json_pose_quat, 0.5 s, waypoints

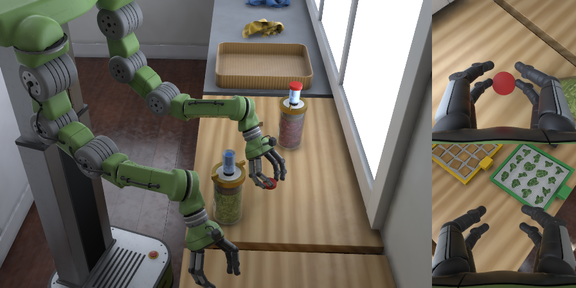R 641 -396 113, 52 -35 -78, -56 -83 0, 60, tips 18 -38 147, 18 38 147, -18 38 147, -18 -38 147. L 669 36 84, 55 -33 -77, -51 -86 1, 35, tips 18 26 147, 18 -25 147, -18 -28 147, -18 29 147. Base. Camera 881 -1112 1111, -26 75 -61, 94 33 0
{"right": {"position": [0.641, -0.396, 0.113], "rotation": [0.095, 0.903, -0.274, 0.318], "gripper": 0.060, "thumb": [0.018, -0.038, 0.147], "index": [0.018, 0.038, 0.147], "middle": [-0.018, 0.038, 0.147], "ring": [-0.018, -0.038, 0.147]}, "left": {"position": [0.669, 0.036, 0.084], "rotation": [0.095, 0.907, -0.244, 0.329], "gripper": 0.035, "thumb": [0.018, 0.026, 0.147], "index": [0.018, -0.025, 0.147], "middle": [-0.018, -0.028, 0.147], "ring": [-0.018, 0.029, 0.147]}, "base": [0.000, 0.000, 0.000]}

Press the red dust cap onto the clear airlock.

{"right": {"gripper": 0.061}, "left": {"position": [0.654, 0.025, 0.204], "rotation": [0.130, 0.893, -0.283, 0.324], "gripper": 0.034, "thumb": [0.018, 0.025, 0.147], "middle": [-0.018, -0.012, 0.142], "ring": [-0.018, 0.012, 0.143]}}
